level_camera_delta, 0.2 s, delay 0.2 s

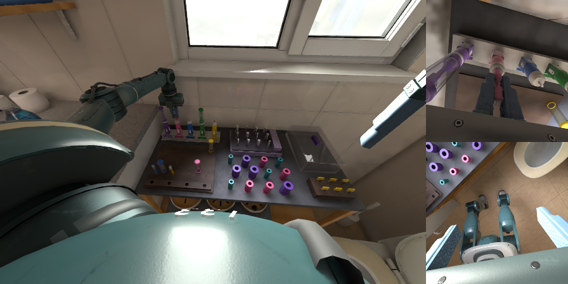R 267 137 106, 0 100 0, 85 0 -53, 110. L -202 457 628, 0 100 1, 100 0 -6, 9. Base. Head 32 47. Camera 605, 0 73 69, 100 0 0

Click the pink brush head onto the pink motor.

R499500504500500500500 L500470499499500500516 B500500500
